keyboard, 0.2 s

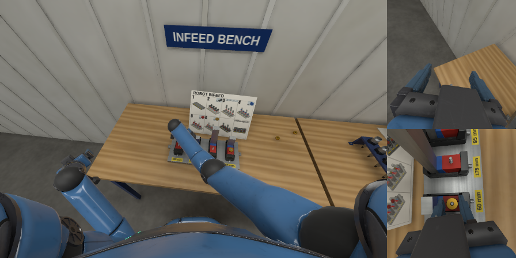R 15 767 456, 50 87 0, 0 0 -100, 35. L -517 586 274, -56 60 57, 68 -5 73, 94. Base. Camera 851, 0 80 61, 100 0 0

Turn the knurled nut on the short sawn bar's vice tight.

R> f1 q14
